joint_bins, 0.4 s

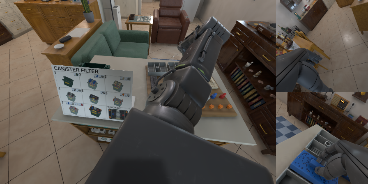R joints 36 106 -99 57 95 -45 121, 47 -845 913, 14 -21 -97, -88 -47 -3, 7, tips 13 30 104, 19 50 105, 5 49 105, -9 36 47, -18 35 43. L joints -20 136 38 104 109 -60 44, 514 242 1244, 0 0 -100, -100 0 0, 81, tips 13 10 103, 18 -89 104, 3 -90 105, -11 -90 102, -24 -88 86. Torso joints 739. Base. Head -63 52. Camera 86 -69 1403, 28 -55 -78, -89 -45 0

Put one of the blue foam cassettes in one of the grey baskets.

126 113 121 114 132 129 128 0 128 128 128 128 128 128 128 128 128 128 128 128 128 128 128 128 128 128 128 128 128 128 255 128 128 128 128 128 128 128 128 128 128 128 128 128 128 128 128 128 128 128 128 128
